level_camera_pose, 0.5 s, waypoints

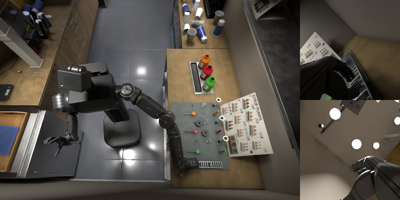R -559 903 115, -4 -57 -82, -7 -82 57, 81, tips 13 -10 103, 18 89 104, 3 90 105, -11 90 102, -24 88 86. L 303 1231 45, 24 97 6, -97 24 4, 21, tips 13 -22 105, 19 -56 105, 5 -57 105, -8 -34 56, -18 -33 50. Base. Camera 1275, -1 91 42, 100 1 0
R360726279496443418493418557081t500500500i500500500m500500500r500500500l500500500 L576808261524597506403524504021t500500500i500500500m500500500r500500500l500500500 B500500500

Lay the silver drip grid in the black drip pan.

L576809261525597506403524504022t500500499
